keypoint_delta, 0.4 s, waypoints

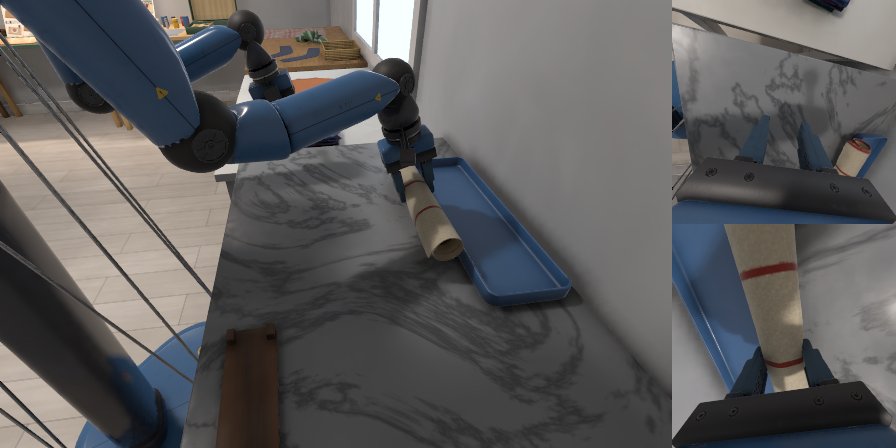R 152 386 592, 29 96 3, -95 29 -12, 47. L -125 338 816, 29 96 3, 95 -30 12, 40. Base. Camera 446, -2 62 78, 100 3 0

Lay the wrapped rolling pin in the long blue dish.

R578481476490502500508496502 L500500500 B500500500
